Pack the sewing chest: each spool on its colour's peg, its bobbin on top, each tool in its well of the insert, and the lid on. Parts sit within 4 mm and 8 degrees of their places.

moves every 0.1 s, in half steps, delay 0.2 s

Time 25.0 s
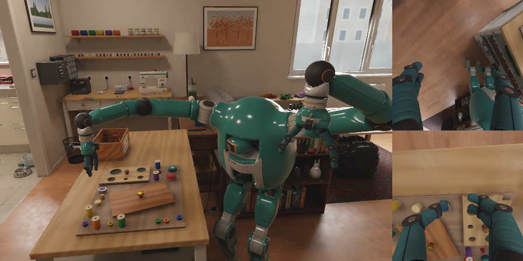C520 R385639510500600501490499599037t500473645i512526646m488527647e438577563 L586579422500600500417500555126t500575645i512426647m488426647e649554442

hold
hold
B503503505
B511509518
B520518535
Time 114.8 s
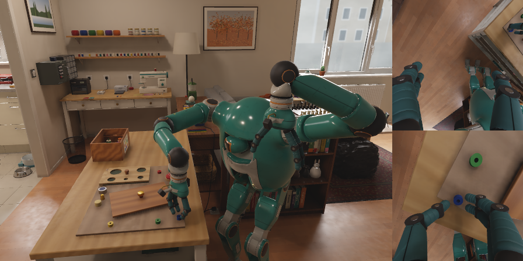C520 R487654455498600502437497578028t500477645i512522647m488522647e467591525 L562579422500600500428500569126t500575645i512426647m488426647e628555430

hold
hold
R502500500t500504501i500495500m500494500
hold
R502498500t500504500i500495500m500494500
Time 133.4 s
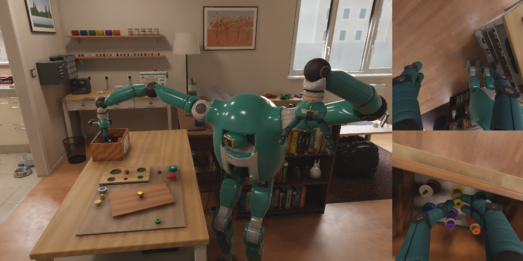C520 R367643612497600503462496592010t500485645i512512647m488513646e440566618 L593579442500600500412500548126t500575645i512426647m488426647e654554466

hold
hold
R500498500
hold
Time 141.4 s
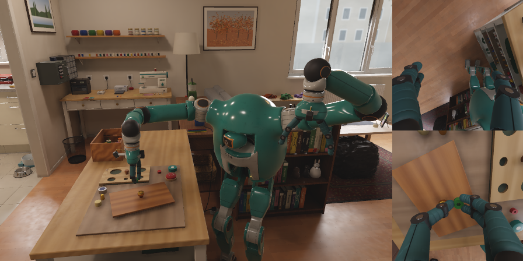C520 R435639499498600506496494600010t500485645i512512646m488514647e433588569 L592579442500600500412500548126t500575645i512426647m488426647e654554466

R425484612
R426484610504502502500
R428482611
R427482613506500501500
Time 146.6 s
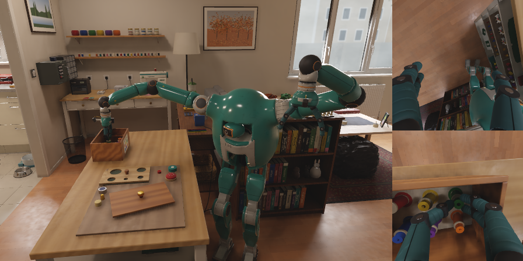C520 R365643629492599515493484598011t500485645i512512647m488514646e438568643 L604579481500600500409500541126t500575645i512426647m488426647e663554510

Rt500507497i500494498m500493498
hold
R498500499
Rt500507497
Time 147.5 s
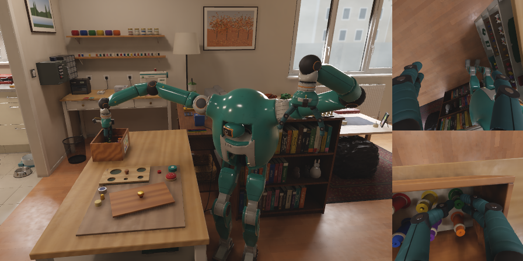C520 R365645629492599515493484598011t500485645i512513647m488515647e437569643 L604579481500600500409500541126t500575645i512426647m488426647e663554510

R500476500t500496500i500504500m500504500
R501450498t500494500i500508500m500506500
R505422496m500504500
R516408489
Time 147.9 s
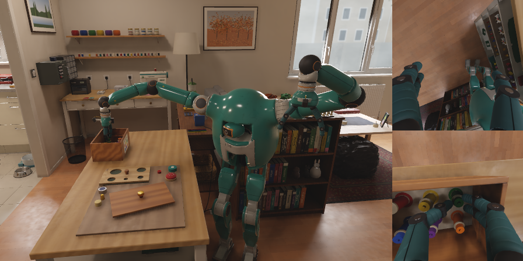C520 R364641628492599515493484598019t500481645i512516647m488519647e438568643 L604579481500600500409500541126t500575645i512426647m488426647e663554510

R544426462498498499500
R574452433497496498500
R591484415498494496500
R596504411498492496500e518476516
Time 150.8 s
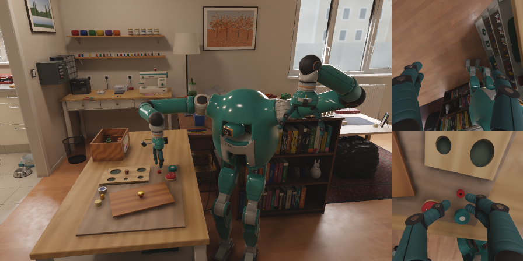C520 R456646543499600503464497593027t500478645i512522647m488522647e432592611 L604579481500600500409500541126t500575645i512426647m488426647e663554510

R500540500
R500528500
R500514500
hold
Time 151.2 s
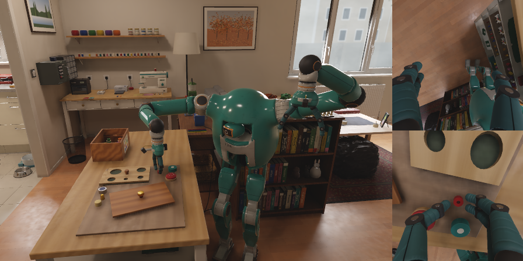C520 R455655544499600503463497593027t500478645i512522647m488522647e432595612 L604579481500600500409500541126t500575645i512426647m488426647e663554510

Rt500499501
Ri500499500
Rt500503501i500495500m500495500
R499502502t500504501
Rt500505500i500494500m500495500
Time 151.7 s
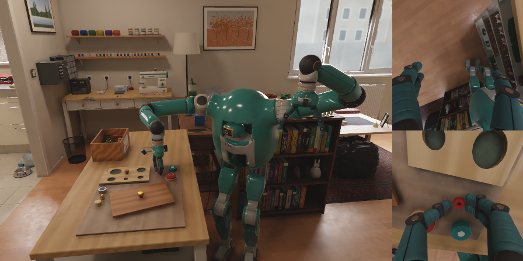C520 R456656544499600502463497593027t500478645i512522647m488522647e432596612 L604579481500600500409500541126t500575645i512426647m488426647e663554510

R498502503t500506500i500494500m500495500
Rt500506500i500494500m500495500
Rt500506500i500494500m500495500
R499502502t500501500i500494500m500494500
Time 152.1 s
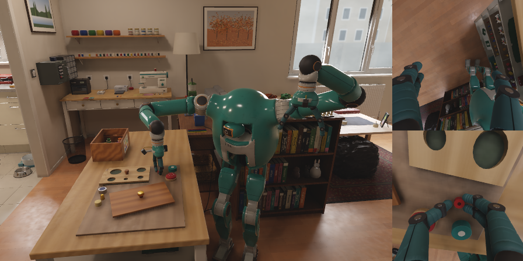C520 R456656544499600502463498593017t500482646i512516647m488517647e432595613 L604579481500600500409500541126t500575645i512426647m488426647e663554510

Rt500504498i500498499m500497499
Rt500508496i500496497m500495497
Rt500512495i500494496m500493496
R499498502i500493497
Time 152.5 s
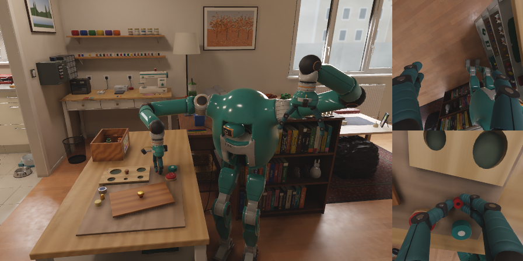C520 R455656544499600502463498593012t500484646i512512648m488513648e432595613 L604579481500600500409500541126t500575645i512426647m488426647e663554510

R496482502
R490462505m500492497
R464454520
R435454538500498500500
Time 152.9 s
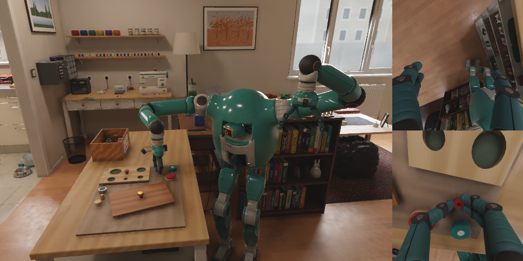C520 R455655544498600503463497593010t500486645i512512646m488514646e432595613 L604579481500600500409500541126t500575645i512426647m488426647e663554510

R412454552497494501500
R400454561496492502500
R393454564495490504500
R392454563495490504500
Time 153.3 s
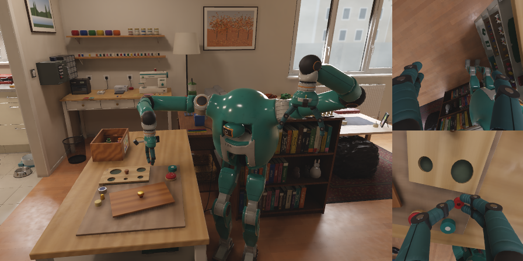C520 R443645551498600502461498592010t500486645i512512646m488514646e431585624 L604579481500600500409500541126t500575645i512426647m488426647e663554510

R392452563495490504500
R391452565495488504500
R393454564496488502500
R393454564496488502500
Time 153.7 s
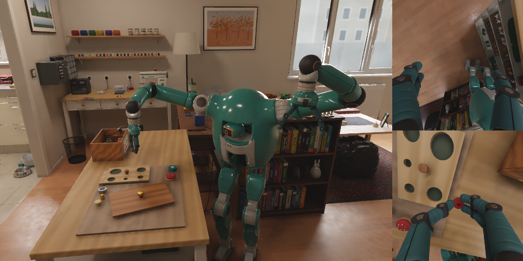C520 R420635565496600498455500589010t500486645i512512646m488514646e436569639 L604579481500600500409500541126t500575645i512426647m488426647e663554510

R393454564495488504500
R393456564495490504500
R393460564497490505500
R392468566497488505500
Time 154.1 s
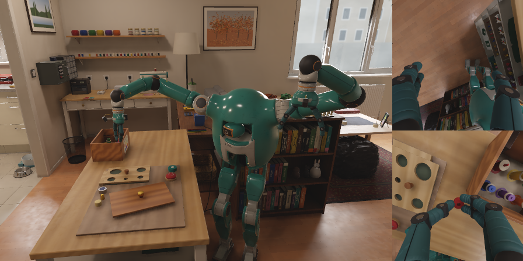C520 R396624579495600494447502585010t500486645i512512646m488514646e441560644 L604579481500600500409500541126t500575645i512426647m488426647e663554510

R404496558
R422526548499494502500
R450544528
R477546512
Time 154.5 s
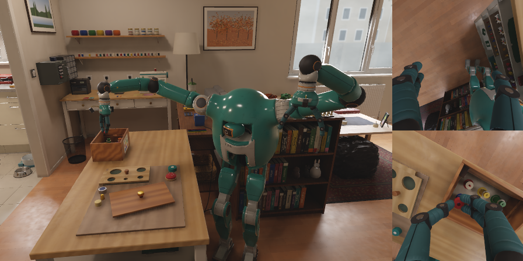C520 R374618592494599491441504581010t500486645i512512646m488514646e438565641 L604579481500600500409500541126t500575645i512426647m488426647e663554510

R493528503
R500510500
hold
hold
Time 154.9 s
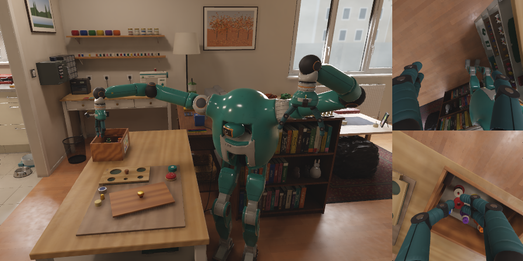C520 R367627596494599491440504580010t500486645i512512646m488514646e436571639 L604579481500600500409500541126t500575645i512426647m488426647e663554510

R499518497
R499536495
R500546496
R499548497497500501500
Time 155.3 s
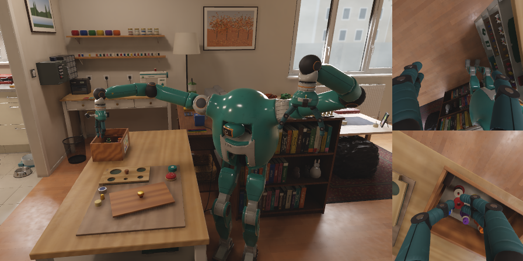C520 R367628596493599491440503580010t500486645i512512646m488514646e436571639 L604579481500600500409500541126t500575645i512426647m488426647e663554510

R498542499
R500534500
R500526500
R500522500
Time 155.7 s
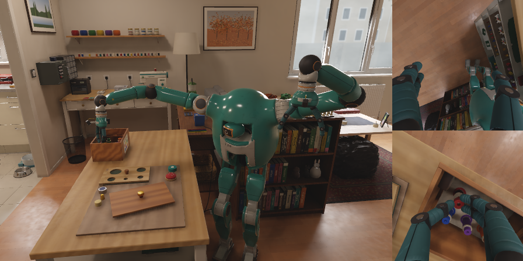C520 R367638595494599490440504580010t500486645i512512646m488514646e435573639 L604579481500600500409500541126t500575645i512426647m488426647e663554510

R500520500
R500518500
R498512499
hold
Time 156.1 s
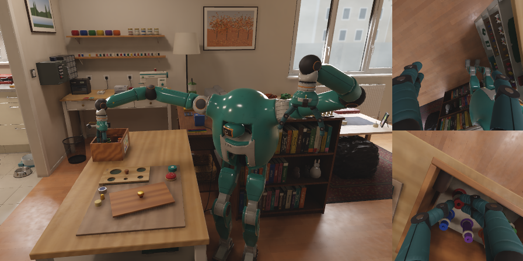C520 R367643596494599490440504580010t500486645i512512646m488514646e435575639 L604579481500600500409500541126t500575645i512426647m488426647e663554510

hold
hold
Rt500505499i500497499m500496499
Rt500501500i500499500m500499500
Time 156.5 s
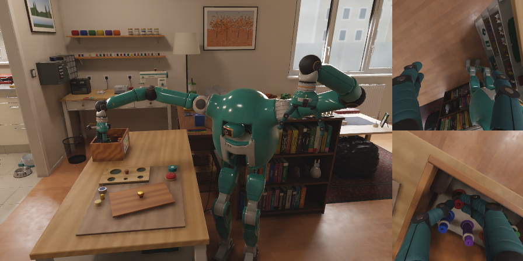C520 R367645595494599490440504580010t500486645i512512646m488514646e435575639 L604579481500600500409500541126t500575645i512426647m488426647e663554510

Rt500499500i500502500m500502500
R498496499t500498500i500503500m500503500
R500478500t500497500i500503500m500503500
R500454500
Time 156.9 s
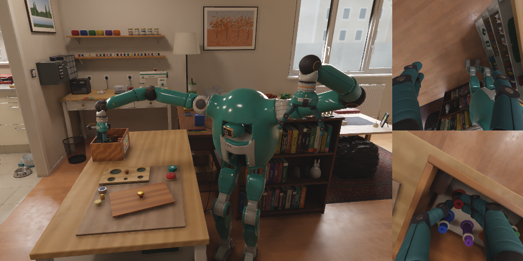C520 R367645595494599490440504580012t500484646i512513647m488515647e435575639 L604579481500600500409500541126t500575645i512426647m488426647e663554510

R504426498500502500500i500503500
R510410492503508499500m500501500
R527424472501524498500
R542454451502540497500i500501500
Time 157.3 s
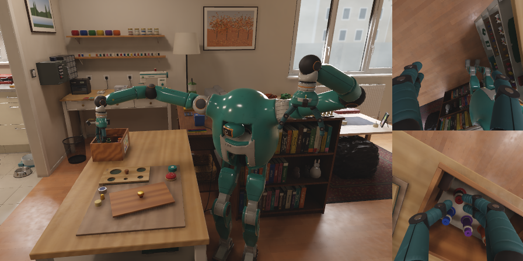C520 R367635595493599490440504580018t500481646i512516647m488517647e435572639 L604579481500600500409500541126t500575645i512426647m488426647e663554510

R546480444502550497500
R542498446502554497500
R541508452503556495500
R541510452501558494500
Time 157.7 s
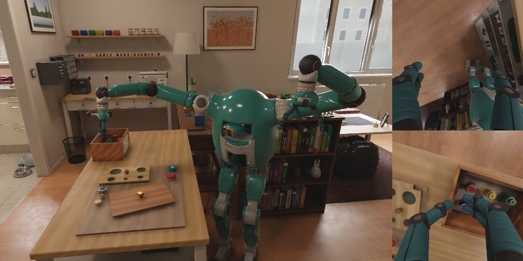C520 R375624586492599493463503593019t500481646i512518647m488518647e436569639 L604579481500600500409500541126t500575645i512426647m488426647e663554510

R539512451500558496500
R538512453500556496500
R540512454500556496500
R540512454500556496500
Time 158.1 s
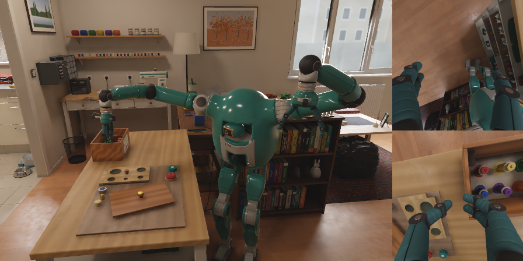C520 R383625576492600498505502600019t500481646i512518647m488518647e434573635 L604579481500600500409500541126t500575645i512426647m488426647e663554510

R539512451500556496500
R538512453499558495500
R538512453499558495500
R540512454500556496500
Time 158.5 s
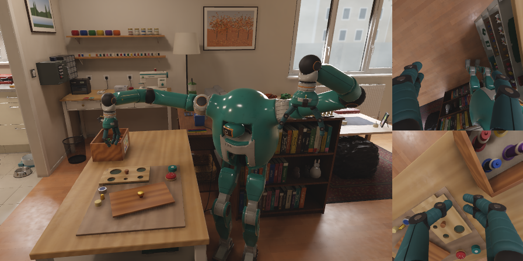C520 R392628566494600501545502589019t500481646i512518647m488518647e433578629 L604579481500600500409500541126t500575645i512426647m488426647e663554510

R540512454500556496500
R538510453498556496500
R538510453498558496500
R541512452498556496500
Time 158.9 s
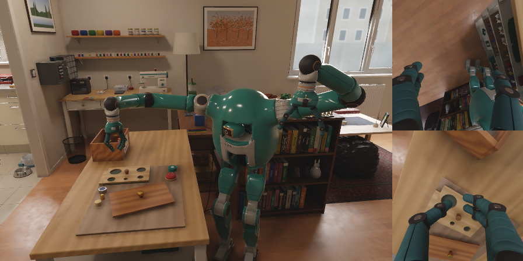C520 R400631556498600502578500562019t500481646i512518647m488518647e432583622 L604579481500600500409500541126t500575645i512426647m488426647e663554510

R547516446498552496500
R549520443499546497500
R538526453498530499500
R525530471498514499500
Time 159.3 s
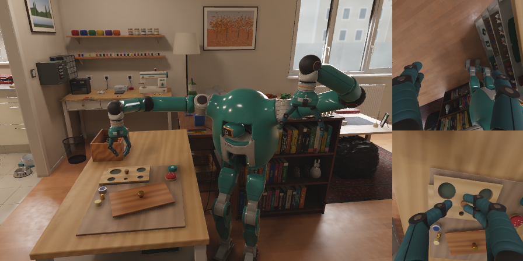C520 R409633545500600501597500526019t500481646i512518647m488518647e431587614 L604579481500600500409500541126t500575645i512426647m488426647e663554510

R512520488500506500500
R505508496500502500500
hold
hold
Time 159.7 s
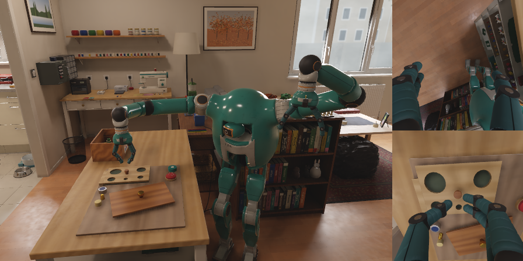C520 R415639538500600500599500511019t500481646i512518647m488518647e432591609 L604579481500600500409500541126t500575645i512426647m488426647e663554510

R496516500t500496500i500503500m500503500
R494532499t500494500i500506500m500506500
R497546498
R499550497499500502500
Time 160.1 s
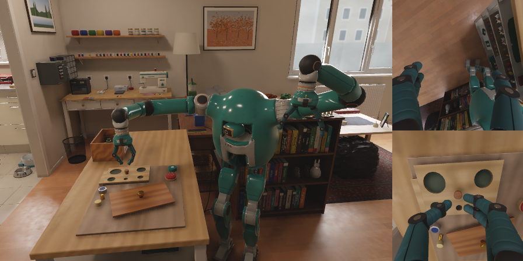C520 R415641537500600500599499511023t500479646i512519647m488519647e432592609 L604579481500600500409500541126t500575645i512426647m488426647e663554510

R499544497
R500528500
R499514502
hold
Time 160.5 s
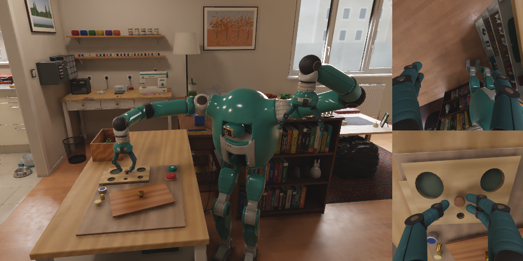C520 R415650537500600500599500511031t500475646i512524647m488524647e432595609 L604579481500600500409500541126t500575645i512426647m488426647e663554510

hold
hold
R503500499t500506500i500495500m500494500
R504498498
Rt500506500i500495500m500494500
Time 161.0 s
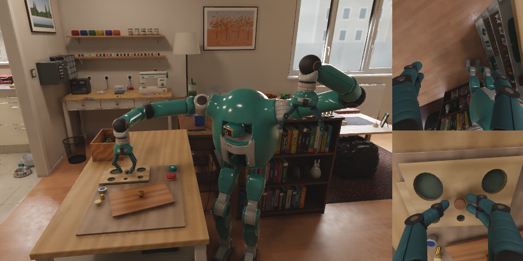C520 R415652537500600500599500511031t500476646i512524647m488524647e432596609 L604579481500600500409500541126t500575645i512426647m488426647e663554510

Rt500506500i500495500m500494500
Rt500506500i500495500m500494500
Rt500506500i500495500m500494500
Rt500501500i500499500m500497500
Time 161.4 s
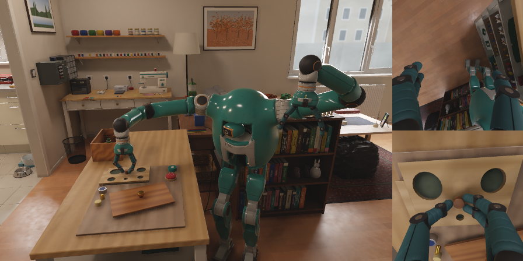C520 R415651537500600500599500511016t500483646i512517647m488516647e432596609 L604579481500600500409500541126t500575645i512426647m488426647e663554510

Rt500510495i500492497m500493497
Rt500520490i500485494m500486493
Rt500526486i500480491m500481491
hold
R500496500m500482492
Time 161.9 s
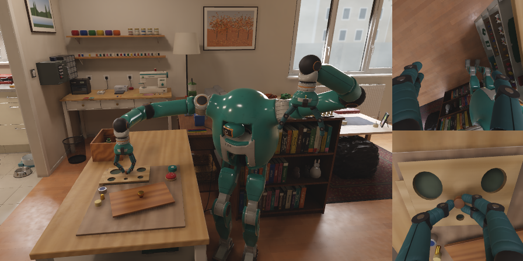C520 R415651537500600500599500511011t500486646i512516647m488513647e432596609 L604579481500600500409500541126t500575645i512426647m488426647e663554510

R500482500i500480491
R499460502500498500500
R497436510500492500500
R492418516500484500500
R485418528500472500500
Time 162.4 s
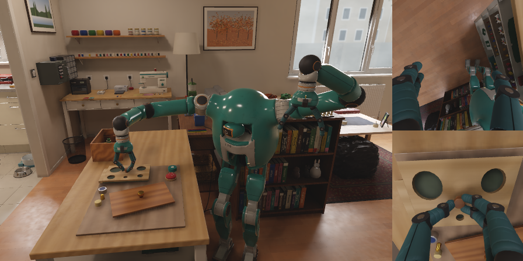C520 R415648537500600500599500512009t500487645i512515646m488513646e432595609 L604579481500600500409500541126t500575645i512426647m488426647e663554510

R478428540500462500500
R473444552500456500500
R469454554499456502500
R467464557499456502500
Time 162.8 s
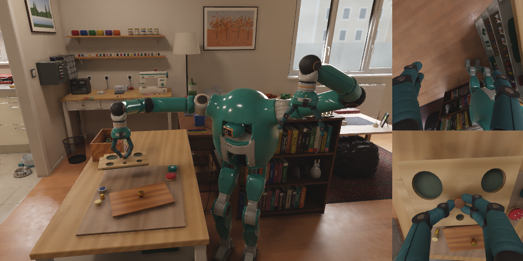C520 R412631543500600500595500531009t500487645i512515646m488513646e432587613 L604579481500600500409500541126t500575645i512426647m488426647e663554510

R468472560500456500500
R467478562500456500500
R466484564502454501500
R465486565502454501500
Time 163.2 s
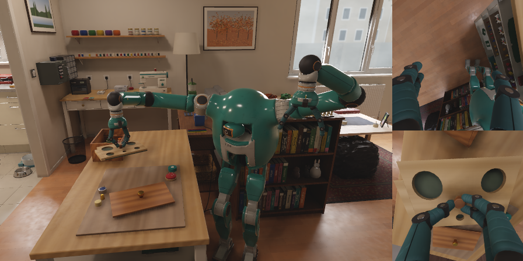C520 R405623555500600500580500560009t500487645i512515646m488513646e432580623 L604579481500600500409500541126t500575645i512426647m488426647e663554510

R465490565499456502500
R463492564499456502500
R465492565500456500500
R465492565500456500500
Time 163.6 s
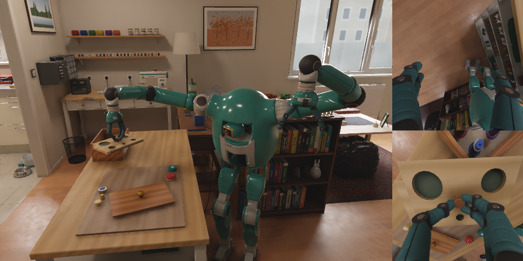C520 R398620569500600500555500583009t500487645i512515646m488513646e434573633 L604579481500600500409500541126t500575645i512426647m488426647e663554510

R464494567501454503500
R464494567501454503500
R463494569501456503500
R461494572499462502500
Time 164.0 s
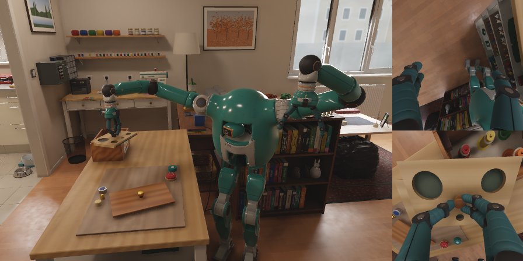C520 R391619582500600500529500596009t500487645i512515646m488513646e438565641 L604579481500600500409500541126t500575645i512426647m488426647e663554510

R460498574500468500500
R469508558502480501500
R480518537502492501500
R489514519
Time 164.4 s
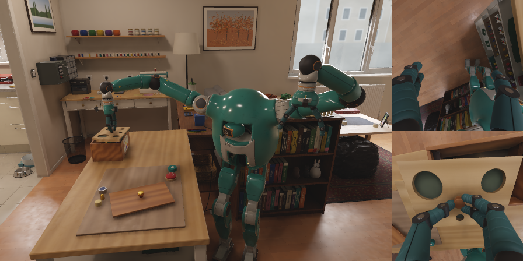C520 R382618599500600500496500600009t500487645i512515646m488513646e441559644 L604579481500600500409500541126t500575645i512426647m488426647e663554510

hold
hold
R503498499
R503498499500498500500
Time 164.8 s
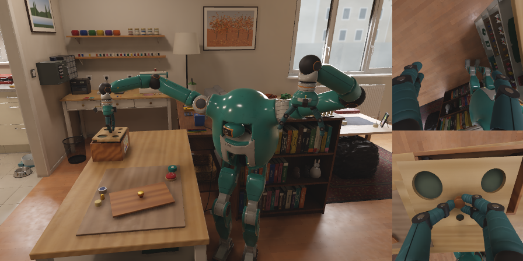C520 R379621604500600500493500600009t500487645i512515646m488513646e441559645 L604579481500600500409500541126t500575645i512426647m488426647e663554510

hold
R500498500
R499498502
R495500511499500497500
